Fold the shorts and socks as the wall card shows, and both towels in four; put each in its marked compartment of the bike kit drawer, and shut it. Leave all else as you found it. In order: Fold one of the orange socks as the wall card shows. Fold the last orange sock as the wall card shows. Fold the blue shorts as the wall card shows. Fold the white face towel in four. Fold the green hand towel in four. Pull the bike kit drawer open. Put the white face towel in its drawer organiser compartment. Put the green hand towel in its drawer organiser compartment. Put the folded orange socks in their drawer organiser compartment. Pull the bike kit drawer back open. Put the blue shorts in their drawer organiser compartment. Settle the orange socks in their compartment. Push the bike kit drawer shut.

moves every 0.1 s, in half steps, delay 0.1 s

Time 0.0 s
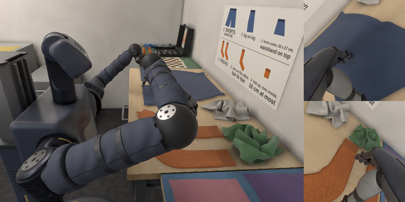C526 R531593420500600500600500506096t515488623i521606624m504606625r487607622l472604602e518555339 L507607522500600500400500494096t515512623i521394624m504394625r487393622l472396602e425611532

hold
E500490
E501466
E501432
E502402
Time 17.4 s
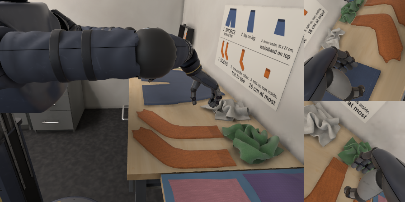C526 R555584423500600499600501506046t515517624i521577625m504578625r488579622l473580609e504520345 L496586487499600500414499551046t515483624i521423625m504422625r488422622l473420609e403540531

R540560506 L507552413500528500500e596382513
R538558503e495548528 L507550413498528500500
R534552504e492556523 L507548413498526500500e638392477
R528548503e490556522 L507544415498524500500
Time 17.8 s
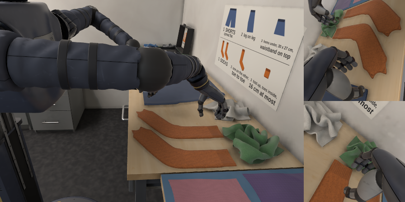C526 R564597424499600499600501506047t515516624i521578625m504578625r488579622l473580609e503529351 L498597469499600501427499569047t515484624i521422625m504422625r488422622l473420609e423517533

R522536503e489540518 L503532429498520500500
R514526503e492528515 L501522447498514500500e571486472
R506512501e496516507 L501512471499508498500e542488482
Le514496493
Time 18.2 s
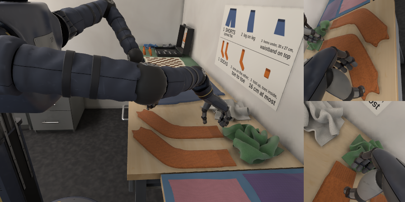C526 R568604425500600500600501506047t515516624i521578625m504578625r488579622l473580609e501539356 L499604455499600500437499578047t515484624i521422625m504422625r488422622l473420609e445507526

hold
hold
R499512504 L501510502
R499524506e493520511 L501522502
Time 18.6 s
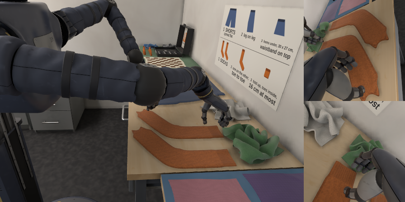C526 R569604425500600500600500506047t515516624i521578625m504578625r488579622l473580609e501539356 L499604455500600500437500578047t515484624i521422625m504422625r488422622l473420609e447507525

R498528508e491528512 L503528505e516510496
R500526506e491524512 L503526505
R499526506e491520512 L501526502
R499524506 L501524504e511512497
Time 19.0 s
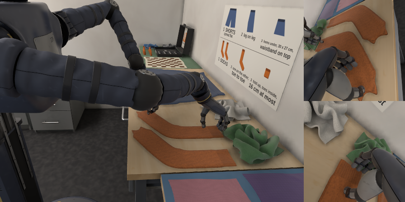C526 R568610426500600500600500506047t515516624i521578625m504578625r488579622l473580609e499544358 L499610456500600500437500578047t515484624i521422625m504422625r488422622l473420609e450509524

R499514504 L501514502e512500495
R500504500 Le505500497
hold
hold
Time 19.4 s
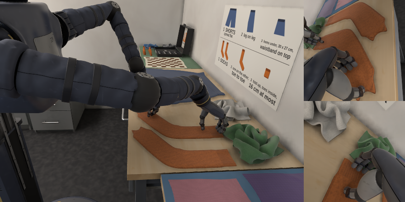C526 R568613427500600500600500506047t515516624i521578625m504578625r488579622l473580609e498546360 L500613456500600500437500578047t515484624i521422625m504422625r488422622l473420609e451511524

hold
hold
R500504500 L500504500
R500506500 L500506500
hold
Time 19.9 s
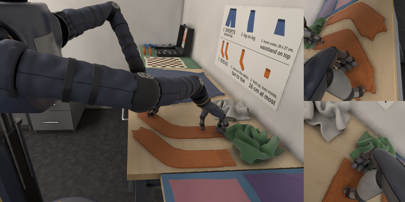C526 R568613427500600500600500506047t515516624i521578625m504578625r488579622l473580609e498546360 L499613456500600500437500578047t515484624i521422625m504422625r488422622l473420609e451511524

hold
hold
R500502500 L498502500e510490494
R500504500 Le510488494
L500502500
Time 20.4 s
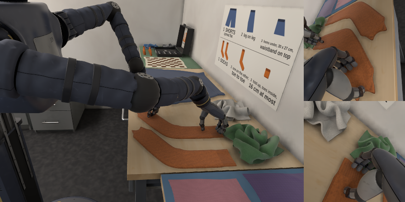C526 R568614427500600500600500506047t515516624i521578625m504578625r488579622l473580609e498547361 L499614456500600500437500578047t515484624i521422625m504422625r488422622l473420609e452511523

L500502500
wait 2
R500502500 L500502500
R498504500
L500502500
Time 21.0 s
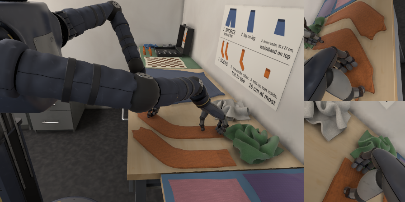C526 R568614427500600500600500506047t515516624i521578625m504578625r488579622l473580609e498547361 L499614456500600500437500578046t515484624i521422625m504422625r488422622l473420609e453511523

hold
Rt499499501m500500501
Lm500500501
Rt500504500i500496500m500496500r500496500l500496500 Lt500496500i500504500m500503500r500504500l500504500
R498504500t500505500i500495500m500495500r500495500l500495500 L502502499t500495500m500504500r500505500l500505500e510490494
R496504499t500505500m500495500r500495500l500495500 L503502497i500505500m500505500r500505500l500505500
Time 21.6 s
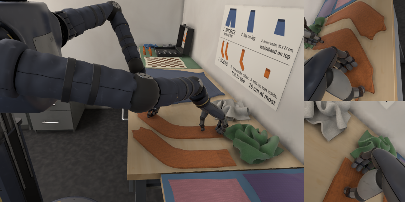C526 R568614427500600500600500506046t515517625i521577625m504577625r488578622l473579609e498547361 L499614456500600500437500578045t515483624i521423625m504423625r488423622l473421609e453511523

R495504497t500505500i500496500m500495500r500495500l500495500 L503502495t500496500i500504500m500504500r500505500l500505500
R495504497t500505500i500496500m500495500r500495500l500495500 L503502495t500497500i500504500m500504500r500505500l500505500
R494504499t500505500i500496500m500495500r500495500l500495500 L505502497t500497500i500504500m500504500r500505500l500505500e515492489
R494504499t500505500i500496500m500495500r500495500l500495500 L505502497t500496500i500504500m500504500r500505500l500505500e515490489
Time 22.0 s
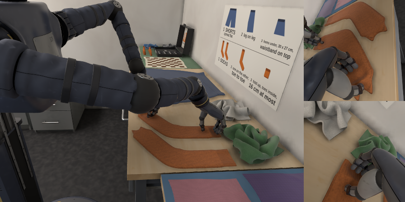C526 R567614427500600500600500507034t515522625i521572625m504571625r488571622l472572609e498547359 L500614455500600500437500578035t515478624i521428625m504428625r488429622l473428609e455510522

R497504497t500506500i500496500m500495500r500495500l500495500 L503502495t500496500i500504500m500504500r500505500l500505500
R497504497t500506500i500496500m500495500r500495500l500495500 L503502495t500496500i500504500m500504500r500505500l500505500
R494504499t500506499i500496500m500495500r500495500l500495500 L503502497t500496500i500504500m500504500r500505500l500505500
R494504499t500506499i500496500m500495500r500495500l500495500 L505502497t500496500i500504500m500504500r500505500l500505500e513494491
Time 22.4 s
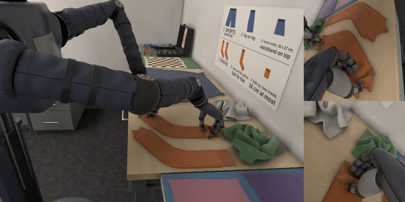C526 R566614427500600500600500506023t515527625i521567625m504565625r488565622l472566609e499547358 L501614454500600500437500578026t515474624i521433625m504433625r488436622l472434609e457509520

R496504499t500506500i500496500m500495500r500494500l500495500 L505502495t500496500i500504500m500504500r500505500l500505500
R494504499t500504500i500495500m500495500r500494500l500495500 L505502495t500496500i500504500m500504500r500505500l500505500
R494504499t500504500i500495500m500495500r500494500l500495500 L503502497t500496500i500504500m500504500r500505500l500505500
R494504499t500505500i500495500m500495500r500494500l500495500 L503502497t500495500i500504501m500504501r500505500l500505500e510494492
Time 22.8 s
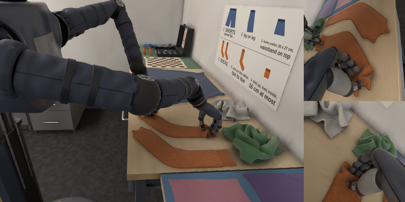C526 R564614427500600500600500506012t515534625i521562625m504559625r488558622l472560609e499547357 L502614453500600500437500578016t515470624i521438625m504439625r488442622l472440609e459508519

R494504499i500495500m500495500r500494500l500495500 L505502495t500495500i500504500m500504500r500506500l500505500
R495504497t500505500i500495500m500495500r500494500l500495500 L505502495t500495500i500505500m500504500r500506500l500505500
Rt500505500i500495500m500494500r500494500l501495500 Lt500495500i500505500m500505500r500506500l500505500
Rt500506500i500494500m500494500l501495500 Lt500495500i500504500l500505500
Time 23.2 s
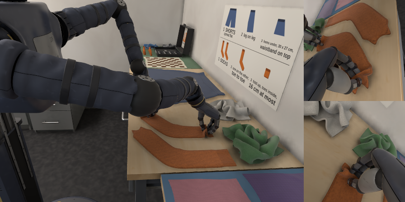C526 R563614427500600500600500507002t515538625i521556626m504553626r487550622l472553609e499547356 L503614452500600500437500578005t515464625i521444625m504444625r488450622l472447609e460507518

Rt500508499i500493499m500494499 Lt500494500i500505500m500505500
Rt500504498i500492498m500498498 Lt500493500i500506499m500505500
Rt501512496m500495497 Lt500492499i500507499m500505500
Rt502524491i499488495m501492496 Lt500495498i500504498m500501499
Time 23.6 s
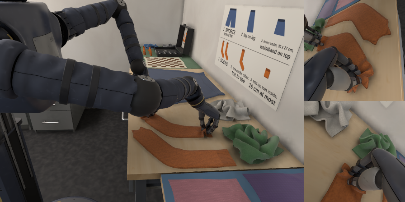C526 R563614427500600500600500506000t515537626i521553626m504551627r488547622l473549609e499547356 L503614452500600500437500578000t515462626i521447626m504448626r488452622l472451609e460507518

Rt504534485i498483492m501489495 Lt501483494i499510497m500504498
Rt504536483i498482491m501488494 Lt503471488i498514494m501507496
Ri498482492 Lt504463484i498518492m501509496
hold
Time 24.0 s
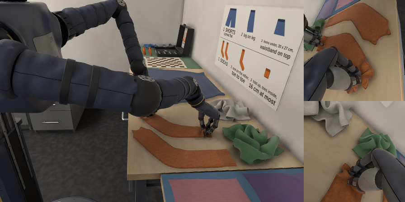C526 R563614427500600500600500506000t514538625i520553626m502551626r488546622l473549609e499547356 L502614452500600500437500578000t514462626i520448626m504450625r488453622l472451609e460507517

Lt505465484
Lm500509495
hold
hold
R501492496 L499490498
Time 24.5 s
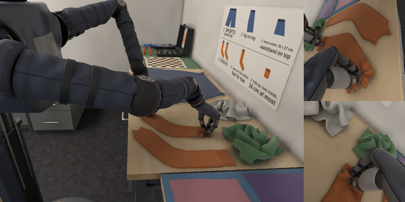C526 R563614427500600500600500507000t514539625i519553626m501550626r488546622l473549609e499547356 L503614452500600500437500578000t515460626i522448626m504450625r488453622l472451609e460507517

R500478494 L497476495
R498460491 L498460491
R495446486t505534484 L495446486
R492440482 L492440482
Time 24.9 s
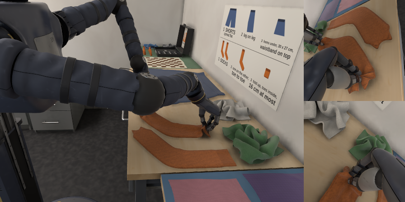C526 R563608425500600500600500506000t514539625i519554626m502549626r488546622l473549609e501544354 L502608451500600500437500578000t515460626i522448626m504450625r488453622l472451609e460502517

R491440479 L489442479
R489444477 L489446477
R488446472 L490446473
R489450470 L489450470
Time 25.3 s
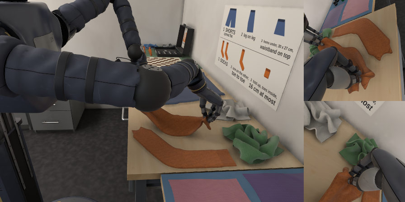C526 R560595421500600500600500506000t514539625i519554626m502549626r488546622l473549609e503537346 L500595446500600500437500578000t515460626i522448626m504450625r488453622l472451609e458490513

R487454468 L487454468
R488458464 L486458464
R489462460 L487462460
R488466456 L489466454
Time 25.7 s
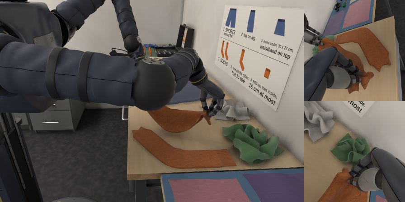C526 R558585413500600500600500506000t514539625i519554626m502549626r488546622l473549609e504532337 L497585439500600500437500578000t515460626i522448626m504450625r488453622l472451609e456480507

R487468452 L489468452
R488472450 L487472452
R489478454 L489478454
R492486465 L491486463e513502491
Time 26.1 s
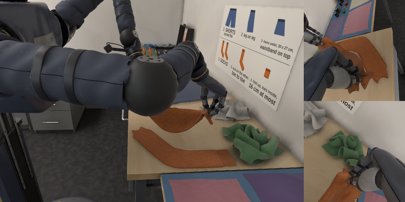C526 R555579403500600500600500506000t514539625i519554626m502549626r488546622l473549609e503528326 L495579429500600500437500578000t515460626i522448626m504450625r488453622l472451609e458475502

R496490474 L494490474e511508499
R497496487 L497494487
hold
hold
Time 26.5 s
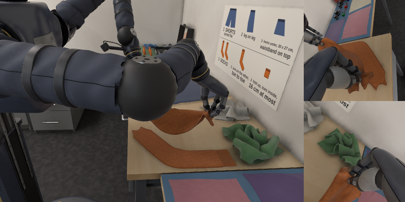C526 R554577398500600500600500506000t514539625i519554626m502549626r488546622l473549609e502526320 L494577424500600500437500578000t515460626i522448626m504450625r488453622l472451609e460475500

R500500500
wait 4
B500500498
L500500500 B500500487
B500500469
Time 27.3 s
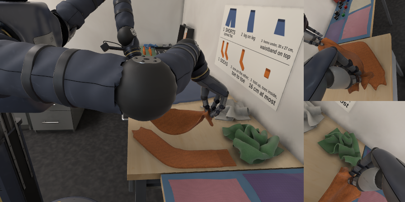C526 R554577398500600500600500506000t514539625i519554626m502549626r488546622l473549609e502526320 L494577423500600500438500578000t515460626i522448626m504450625r488453622l472451609e460476500

R501500494 L501500496 B500500452
B500500442
R499500494502502500500 L501500494500502500500 B500500441
B500500448
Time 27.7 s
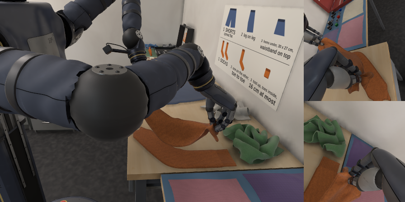C526 R553577374500600500600500491000t514539625i519554626m502549626r488546622l473549609e492526307 L497577409500600500450500587000t515460626i522448626m504450625r488453622l472451609e474476492

R498500502500500500500 L498500504500500500500 B500500462
R500498506 B500500481
hold
R500500506 L500500504
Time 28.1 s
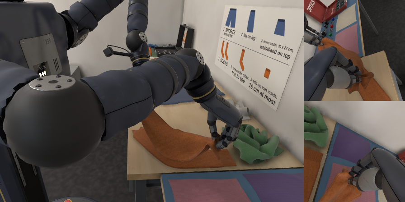C526 R551577360500600501598500481000t514539625i519554626m502549626r488546622l473549609e481526297 L498577400500600500459500591000t515460626i522448626m504450625r488453622l472451609e485475482

hold
R500500500
hold
hold
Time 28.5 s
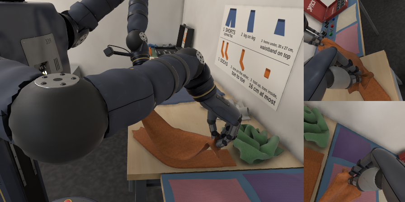C526 R551577361500600500598500481000t514539625i519554626m502549626r488546622l473549609e481526297 L498577400500600500459500591000t515460626i522448626m504450625r488453622l472451609e484476482

hold
hold
hold
hold
hold
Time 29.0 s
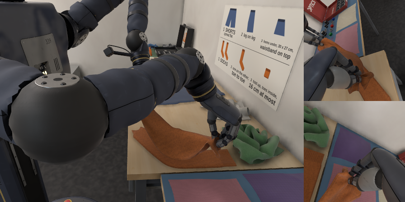C526 R551577361500600500598500481000t514539625i519554626m502549626r488546622l473549609e481526297 L498577400500600500459500591000t515460626i522448626m504450625r488453622l472451609e484476483

hold
hold
R504506510500496500500 L494506498500496500500
R508512520500490500500 L490512494500490500500e520540518
R510520530500486500500 L490520494500486500500e528556520
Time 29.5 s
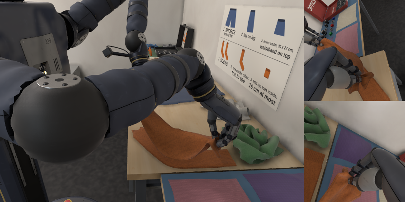C526 R551578362500600500599500484000t514539625i519554626m502549626r488546622l473549609e482527298 L497578400500600500457500590000t515460626i522448626m504450625r488453622l472451609e485477483

R514526534500482500500 L490528496500482500500
R514532536500480500500 L492532496500480500500
R514534532500480500500 L494534496500480500500
R512536528500482498500 L496536498500482498500
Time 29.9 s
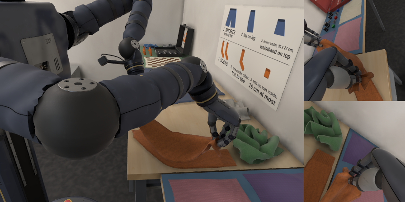C526 R554584370499600500600501497000t514539625i519554626m502549626r488546622l473549609e484530302 L496584399500600500445500583000t515460626i522448626m504450625r488453622l472451609e492489486

R510538526500484498500 L500538504500486498500
R508540526 L504540514500492500500
R510538526 L508540526
R512536530 L512538534
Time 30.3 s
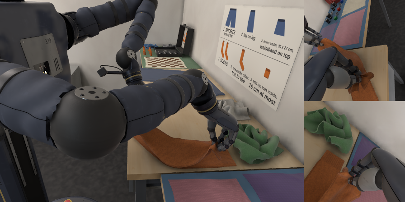C526 R557594376500600500600500506000t514539625i519554626m502549626r488546622l473549609e485535309 L496594402500600500438500578000t515460626i522448626m504450625r488453622l472451609e496502488

R514532536 L514534536e486516528
R512534534 L514532534e490502516
R512536530 L512534530e494504510
R512538526 L512538526e502502496
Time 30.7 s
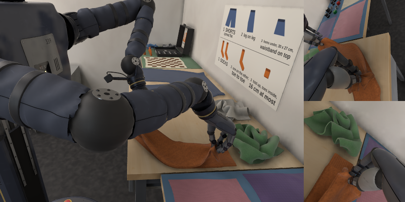C526 R560600383500600500600500506000t514539625i519554626m502549626r488546622l473549609e487538315 L499600408500600500438500578000t515460626i522448626m504450625r488453622l472451609e494504492

R510542522 L510542522e512496482
R508540518 L508540518e518490470
R504536514 L504536514e522488460
R502528508 L502528508e522488456
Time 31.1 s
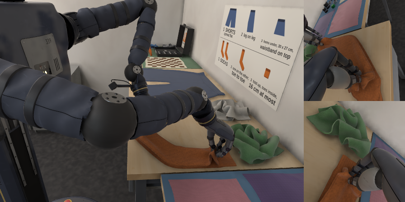C526 R562609387500600500600500506000t514539625i519554626m502549626r488546622l473549609e487543323 L501609413500600500438500578000t515460626i522448626m504450625r488453622l472451609e496503488

R502520504 L502520504e518490460
R500512502 L500512502e510496478
Le504496490
hold
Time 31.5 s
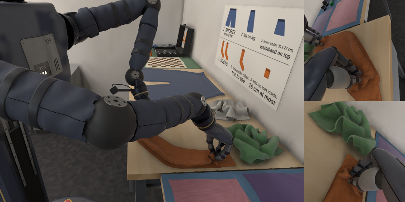C526 R562613388500600500600500506000t514539625i519554626m502549626r488546622l473549609e487546326 L501613414500600500438500578000t515460626i522448626m504450625r488453622l472451609e499501481

hold
R502502500m503491495r500501500l500501500 L498502502i497519492l500499500
R504504500t503521491i501491496m502499498r499508501l498507501 L498502504t502479491i498507497m500499498r499493501l499493501e500500500
R506504502t501495498i502510500m501516500r499519502l497519502 L496502506t500506499i499489501m500486501r499481501l498480502
R506502500t501479500i501523499m500524500r499527501l499526501 Lt500521499i499478500m500477500r500472501l500473501
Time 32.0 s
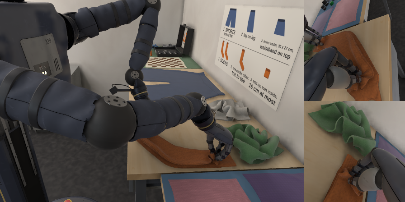C526 R562613388500600500600500506000t514540625i520554626m502550626r487548622l472550609e487546326 L501613414500600500438500578000t515460626i522448626m504449625r487451622l472450609e500501481

R506502500t500473500i500523499m501526500r500526500l501520500 L498502504t501524500i500473499m500479500r500479500l501480500
R506500500t500477500i500517499r501515498l502511499 L496500504t500522500i500476496r501490499l502487498
R506500500t500488499m502509499l502508498 L496500504t500510499i500482495m500491500r501494498l501493498
R506500500t500494499i500502500m501505499 L496500504i500493498m500495500
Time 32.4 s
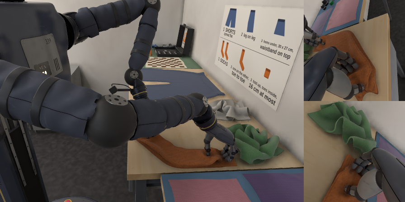C526 R564613389500600500600500506045t515517625i521577625m503576625r487578623l472576611e487546327 L500613415500600500438500578042t515481625i521423625m504426625r487425623l472423610e499501482

R506500500t500499500m500502500 L498500504t500501500i500502501
R504498502t500501500m500499500 L498500504
R504498500 L496500504i500505501
R506500500t500505500i500498500m499500500r500496500l500496500 L496500504i500502501
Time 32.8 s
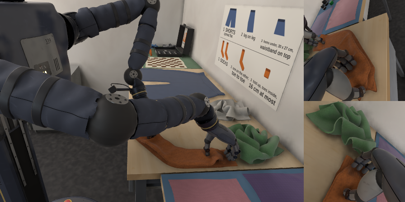C526 R565613389500600500600500506052t515513624i521579625m504580625r487579622l473581609e487546328 L500613416500600500438500578050t515485624i521419625m504421625r488421621l472419609e499501483

R506500500t500509500i500496500m500499500 L496500504
R506500500r500496500l500496500 L496500504
R506500500t500504500r500497500l500497500 L496500504i500501500
R504500500t500501500i500498500m500498500r500497500l500497500 L496500504
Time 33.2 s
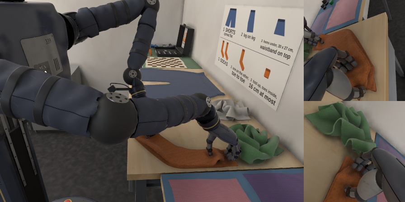C526 R566613389500600500600500506042t515520624i521576625m504579625r487575622l473577609e487546329 L499613417500600500438500578050t515486625i521421626m504421625r488421621l472419609e498502484

R504500500r500497500l500497500 L496500504
R506498500l500497500 L496498504
R504492500m500499500r500498500 L498492502
R500484500t500499500 L500484502
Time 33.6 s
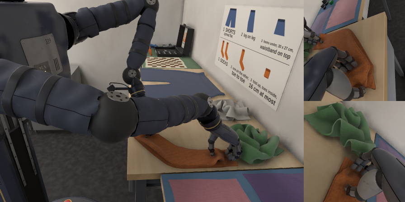C526 R567613389500600500600500506040t515521624i521574625m504577625r487572622l473574609e487546331 L498613418500600500438500578049t515486625i521421625m504421625r488421621l472419609e498502485

R498472500 L500474500e484482518
R500464500t500494500i500504500m500502500r500508500l500507500 L500464500e476482524
R500458500i500505500r500509500 L498458500e478466512
R500458500l500507500 L498458500
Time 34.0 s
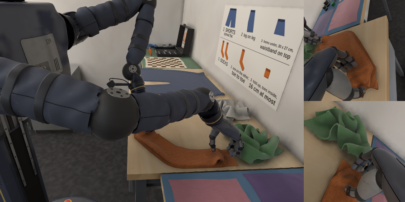C526 R567608389500600500600500506041t515519624i521575625m504577625r487572622l473574609e488543329 L498608418500600500438500578049t515486625i521421625m504421625r488421621l472419609e494498488

R500474500 L500474498
R500492498
L500500500
R500500500
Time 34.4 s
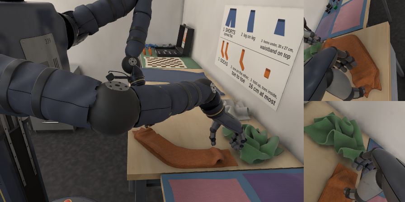C526 R567602389500600500600500506048t515515624i521579625m504579625r487579622l473581609e489540328 L498602418500600500438500578049t515486625i521421625m504421625r488421621l472419609e492492488

Lt500496500i500504500m500504500r500504500l500504500
L500506500i500502500m500501500
L500514500500498500500t500487498i500506499m500503500
L500522500t500497499i500502499m500501500
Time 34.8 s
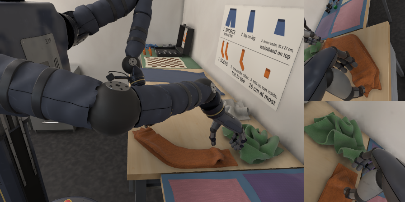C526 R567602389500600500600500506049t515515624i521579625m504579625r487579622l473581609e489540328 L498602418500600500438500578044t515483625i521424625m504423625r488424621l472422609e492493488

L498528502500496500500t500491499i500506500m500503500
L498530502t500505501i500499501m500501501
L498528500498498500500
L500526500500498500500e514522488
